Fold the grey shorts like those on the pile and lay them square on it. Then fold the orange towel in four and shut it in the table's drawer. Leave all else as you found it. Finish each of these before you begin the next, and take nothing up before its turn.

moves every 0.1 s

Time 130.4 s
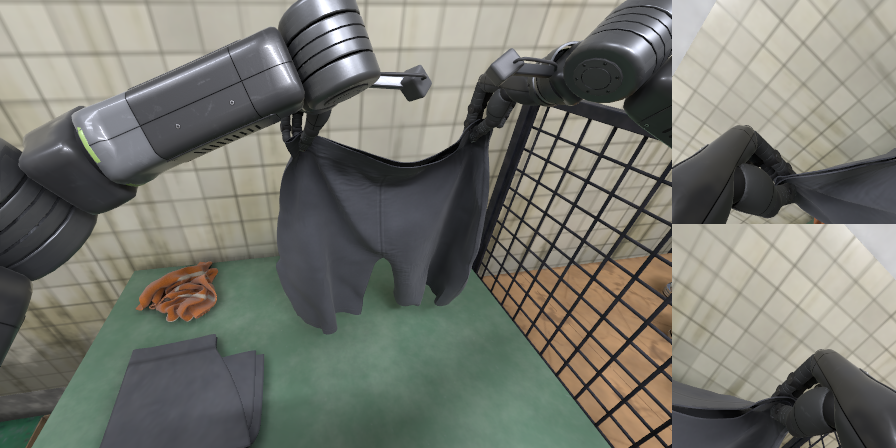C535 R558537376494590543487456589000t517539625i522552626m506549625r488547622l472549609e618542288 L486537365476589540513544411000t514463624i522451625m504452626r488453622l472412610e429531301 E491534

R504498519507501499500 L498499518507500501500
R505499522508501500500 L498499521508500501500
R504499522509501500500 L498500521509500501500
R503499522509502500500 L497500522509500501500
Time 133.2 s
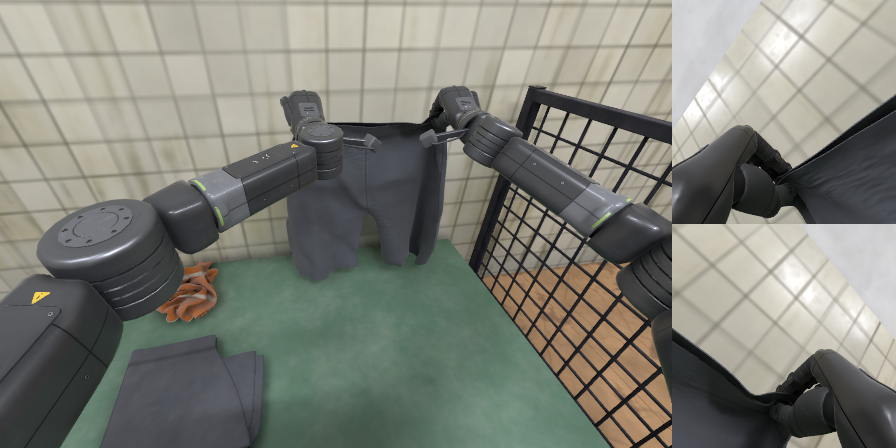C535 R558546429496553585492415553000t517539625i522552626m506548625r488547622l472549609e599559308 L481545418471552580508585448000t514463624i522451625m504452626r488453622l472412610e444548305 E491534

hold
hold
hold
L498498498
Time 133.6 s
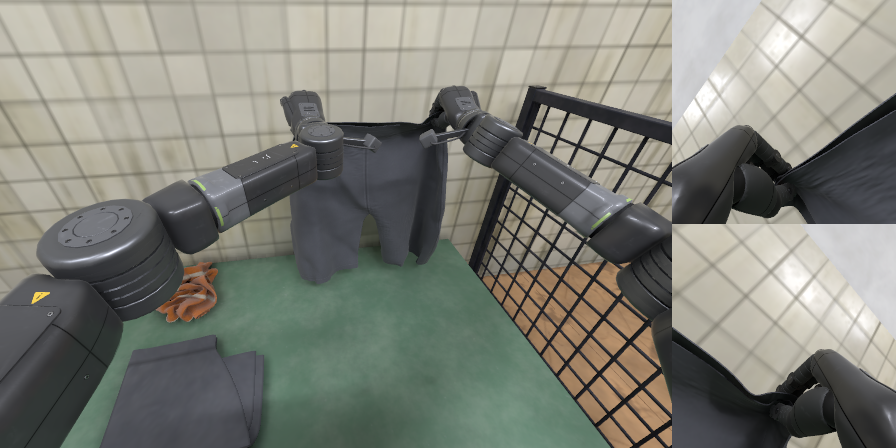C535 R558546429496553585492415553000t517539625i522552626m506548625r488547622l472549609e599559308 L481545418471552580508585448000t514463624i522451625m504452626r488453622l472412610e444548305 E491534

hold
L498498498
R499497498
hold
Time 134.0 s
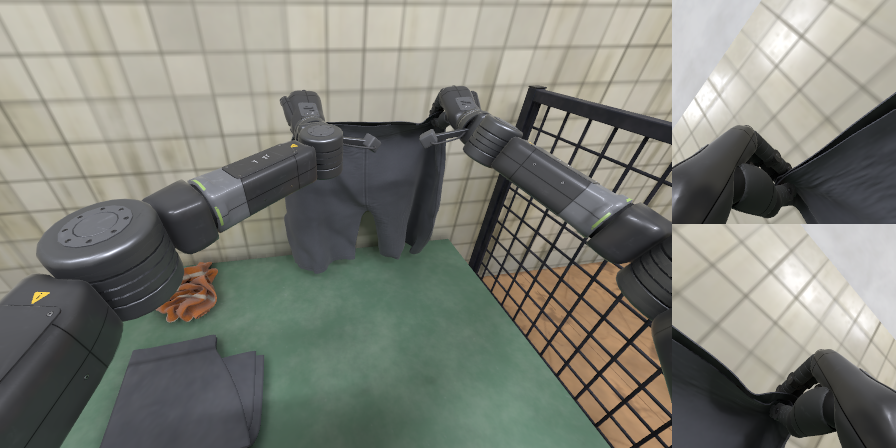C535 R558545429496553585492415553000t517539625i522552626m506548625r488547622l472549609e599559308 L481545418471552580508585448000t514463624i522451625m504452626r488453622l472412610e444548305 E491534

hold
hold
hold
hold
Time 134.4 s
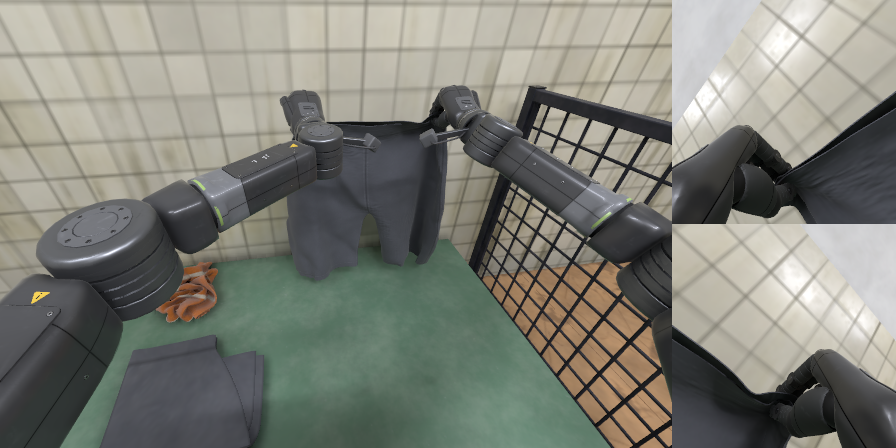C535 R558545429496553585492415553000t517539625i522552626m506548625r488547622l472549609e599559308 L481545418471552580508585448000t514463624i522451625m504452626r488453622l472412610e444548305 E491534

hold
hold
hold
hold
